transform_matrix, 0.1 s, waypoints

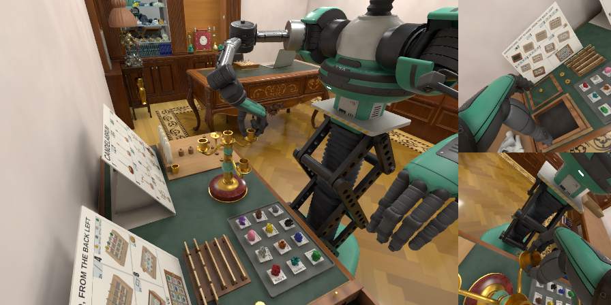R 386 -58 222, 0 -1 -100, -100 9 0, 25, tips 15 27 124, 24 67 126, 6 67 126, -10 40 66, -22 39 59. L 395 430 314, 0 1 -100, -100 0 0, 96, tips 15 12 123, 21 -106 124, 4 -106 125, -13 -107 122, -28 -104 102. Base. Camera 734 544 579, -34 -77 -53, -91 41 0
right matrix: -0.089 -0.996 -0.005 0.386 -0.996 0.089 -0.011 -0.058 0.012 0.004 -1.000 0.222; gripper: 0.025; thumb: 0.015 0.027 0.124; index: 0.024 0.067 0.126; middle: 0.006 0.067 0.126; ring: -0.010 0.040 0.066; little: -0.022 0.039 0.059
left matrix: -0.002 -1.000 -0.002 0.395 -1.000 0.002 0.007 0.430 -0.007 0.002 -1.000 0.314; gripper: 0.096; thumb: 0.015 0.012 0.123; index: 0.021 -0.106 0.124; middle: 0.004 -0.106 0.125; ring: -0.013 -0.107 0.122; little: -0.028 -0.104 0.102
base: 0.000 0.000 0.000

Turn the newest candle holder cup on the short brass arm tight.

right matrix: -0.478 -0.878 0.000 0.386 -0.878 0.478 -0.007 -0.059 0.007 -0.003 -1.000 0.222; gripper: 0.009; thumb: 0.015 0.030 0.123; index: 0.024 0.064 0.125; middle: 0.006 0.066 0.126
left matrix: 0.000 -1.000 -0.001 0.395 -1.000 0.000 0.000 0.429 0.000 0.001 -1.000 0.315
base: 0.000 0.000 0.001
